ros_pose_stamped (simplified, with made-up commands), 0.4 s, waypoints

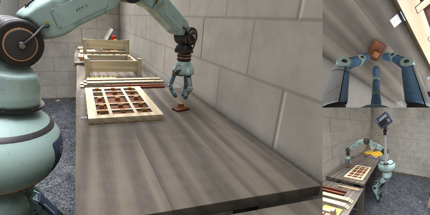R 557 281 70, 0 0 -100, -32 95 0, 34, tips 0 -25 146, 22 13 146, -22 12 147. Base. Camera 125 -785 388, 29 90 -32, 96 -29 4
pose: {position: {x: 0.5566, y: 0.2807, z: 0.0702}, orientation: {x: 0.163, y: -0.987, z: 0.000, w: 0.001}}
gripper: {position: 0.0342}
thumb: {thumb_x: 0.0000, thumb_y: -0.0251, thumb_z: 0.1461}
index: {index_x: 0.0217, index_y: 0.0129, index_z: 0.1464}
middle: {middle_x: -0.0218, middle_y: 0.0122, middle_z: 0.1465}
base: {forward: 0.0000, left: 0.0000, turn_left: 0.000}

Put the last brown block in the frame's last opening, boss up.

pose: {position: {x: 0.5617, y: 0.2763, z: 0.0695}, orientation: {x: 0.167, y: -0.986, z: 0.004, w: -0.001}}
gripper: {position: 0.0341}
thumb: {thumb_x: 0.0000, thumb_y: -0.0247, thumb_z: 0.1462}
index: {index_x: 0.0218, index_y: 0.0130, index_z: 0.1463}
middle: {middle_x: -0.0214, middle_y: 0.0120, middle_z: 0.1465}
base: {forward: 0.0001, left: -0.0001, turn_left: 0.000}
